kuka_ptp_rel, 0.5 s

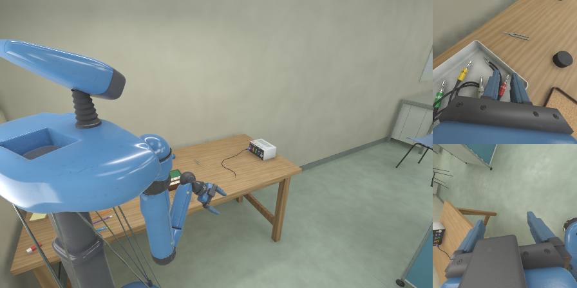R joints -10 -7 142 -40 -106 81, 417 -295 978, 43 -55 -72, -89 -11 -44, 94. L joints 77 23 83 44 -93 110, 350 693 881, 71 -1 -71, -1 -100 0, 26. Torso joints 641. Base. Camera -390 -729 1763, 78 44 -44, 49 -87 0

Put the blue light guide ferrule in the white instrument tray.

R: PTP_REL {A1 0.00, A2 -0.04, A3 0.07, A4 0.00, A5 -0.01, A6 0.00}
L: PTP_REL {A1 -11.75, A2 1.83, A3 5.69, A4 -2.75, A5 0.18, A6 11.32}
